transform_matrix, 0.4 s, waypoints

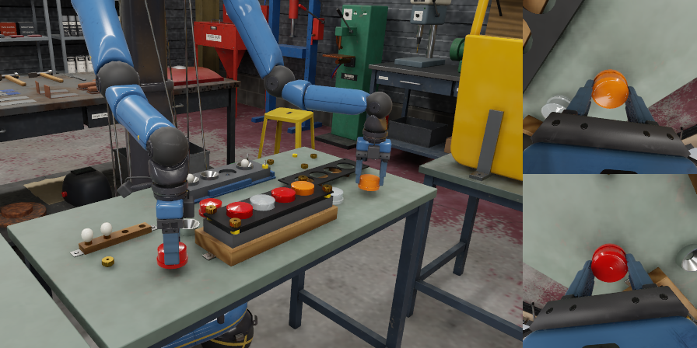R 634 -216 44, 0 0 -100, -91 41 0, 57. L 533 445 45, 1 0 -100, 70 72 1, 57. Base. Camera 1415 -510 525, -79 51 -35, 53 85 3
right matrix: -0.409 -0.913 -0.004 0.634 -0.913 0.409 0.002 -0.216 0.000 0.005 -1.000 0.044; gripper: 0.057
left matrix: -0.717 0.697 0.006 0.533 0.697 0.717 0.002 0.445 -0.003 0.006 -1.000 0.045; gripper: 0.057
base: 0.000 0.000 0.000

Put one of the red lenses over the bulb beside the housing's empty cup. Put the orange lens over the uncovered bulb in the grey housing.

right matrix: -0.408 -0.913 -0.006 0.550 -0.913 0.408 0.002 -0.170 0.000 0.006 -1.000 0.083; gripper: 0.051
left matrix: -0.717 0.697 0.003 0.464 0.697 0.717 0.000 0.381 -0.002 0.002 -1.000 0.082; gripper: 0.049
